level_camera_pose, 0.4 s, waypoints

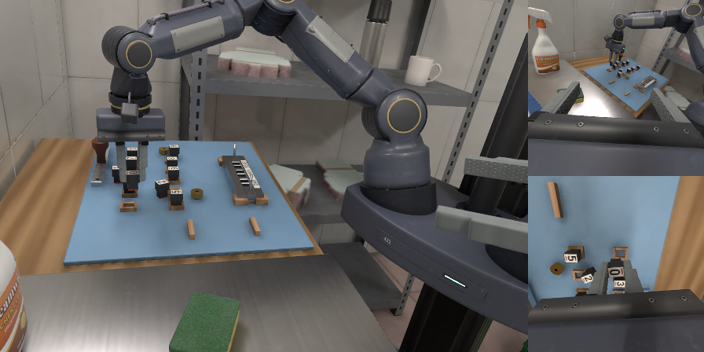R -207 332 658, 0 100 0, -93 0 -37, 23. L 222 154 348, -79 18 59, 57 -15 81, 110. Base. Camera 416, 5 42 91, 99 -12 0
R448583414500600500407500463023 L555538337421518559557485581110 B500500500

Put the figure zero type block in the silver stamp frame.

R461582421500600500455500410018 L556538337
